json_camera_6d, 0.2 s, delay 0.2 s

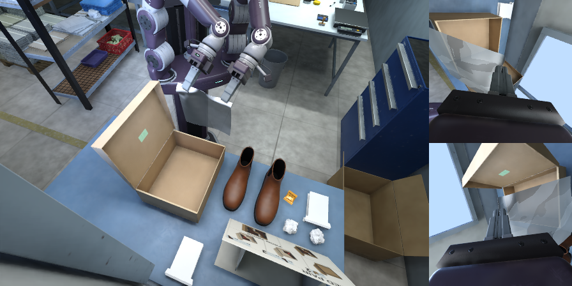R -101 -208 769, -53 83 18, 25 -5 97, 2. L 40 -160 740, -53 83 20, -26 6 -96, 2. Base. Camera 1727, 4 -59 -80
{"right": {"position": [-0.101, -0.208, 0.769], "rotation": [-0.810, -0.556, 0.186, 0.255, -0.048, 0.966], "gripper": 0.002}, "left": {"position": [0.040, -0.160, 0.740], "rotation": [0.807, 0.560, -0.186, -0.263, 0.059, -0.963], "gripper": 0.002}, "base": [0.000, 0.000, 0.000]}

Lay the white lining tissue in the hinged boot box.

{"right": {"position": [-0.144, -0.136, 0.724], "rotation": [-0.818, -0.546, 0.183, 0.235, -0.027, 0.972], "gripper": 0.000}, "left": {"position": [-0.003, -0.089, 0.693], "rotation": [0.816, 0.547, -0.187, -0.247, 0.038, -0.968], "gripper": 0.000}, "base": [0.000, 0.000, 0.000]}
